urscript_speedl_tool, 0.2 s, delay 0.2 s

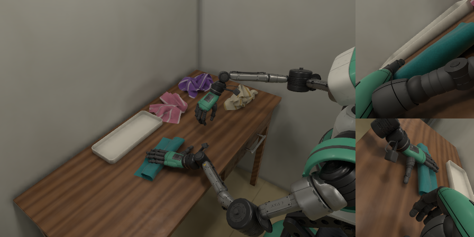R 114 845 1041, 1 100 0, -79 1 -61, 32, tips 15 23 124, 21 70 125, 4 71 125, -12 71 122, -27 72 109. L -86 967 864, -40 90 18, 81 44 -39, 96, tips 122 -2 32, 26 -144 97, 4 -153 102, -18 -145 98, -40 -124 84. Base. Camera 1708, -2 62 78, 100 4 0

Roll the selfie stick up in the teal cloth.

speedl(in_tool([0.000, 0.000, 0.000, 0.00, 0.00, 0.00]), a=5) # right
rq_move(169) # right
set_thumb([0.000, 0.000, 0.000]) # right
set_index([0.000, 0.000, 0.000]) # right
set_middle([0.000, 0.000, 0.000]) # right
set_ring([0.000, 0.000, 0.000]) # right
set_little([0.000, 0.000, 0.000]) # right
speedl(in_tool([0.000, -0.015, 0.010, -0.04, -0.01, 0.01]), a=5) # left
rq_move(0) # left
set_thumb([0.000, 0.000, 0.000]) # left
set_index([0.000, 0.000, 0.000]) # left
set_middle([0.000, 0.000, 0.000]) # left
set_ring([0.000, 0.000, 0.000]) # left
set_little([0.000, 0.000, 0.000]) # left
set_base([0.000, 0.000, 0.00])
